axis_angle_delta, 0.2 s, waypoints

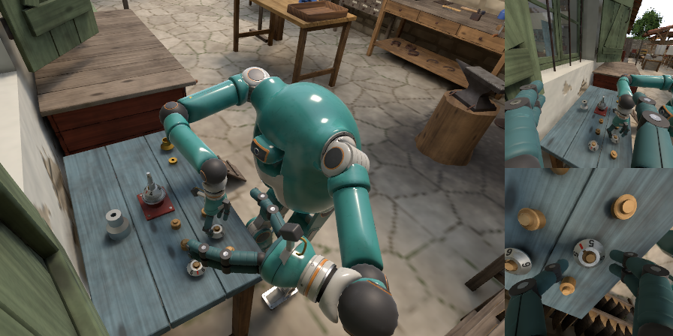R 374 86 54, 0 1 -100, -81 -58 0, 60, tips 0 -39 146, 12 38 147, -12 38 147. L 471 359 452, 35 -93 -7, -93 -36 2, 126, tips 0 75 145, 12 -74 147, -12 -74 147. Base. Camera 612 625 852, -41 -61 -68, -86 51 6

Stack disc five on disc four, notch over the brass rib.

right position: 0.0 0.0 -0.3; gripper: 6.1; thumb: 0.0 0.0 0.0; index: 0.0 0.1 0.0; middle: 0.0 0.0 0.0
left position: 0.0 0.0 0.0
